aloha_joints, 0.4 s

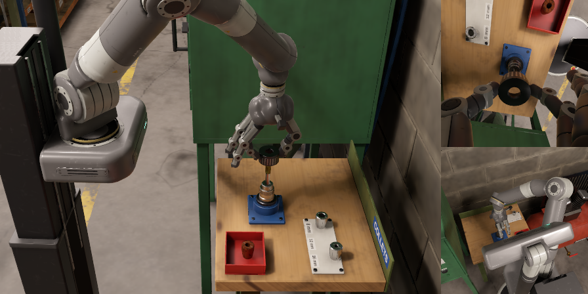R joints 39 39 63 123 -63 56 -151, 486 105 206, 0 0 -100, -98 -19 0, 47, tips 0 -36 175, 30 94 176, 0 34 177, -30 100 174. Torso joints 907. Camera 419 -1082 1028, -4 82 -56, 100 5 0
[0.683, 0.675, 1.108, 2.151, -1.102, 0.986, -2.637, 0.31, 0.000, -0.036, 0.175, 0.030, 0.094, 0.176, 0.000, 0.034, 0.177, -0.030, 0.100, 0.174, 0.907]

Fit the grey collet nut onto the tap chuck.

[0.675, 0.687, 1.098, 2.150, -1.115, 0.983, -2.622, 0.21, 0.000, -0.014, 0.168, 0.030, 0.095, 0.176, 0.000, 0.000, 0.165, -0.030, 0.100, 0.175, 0.907]
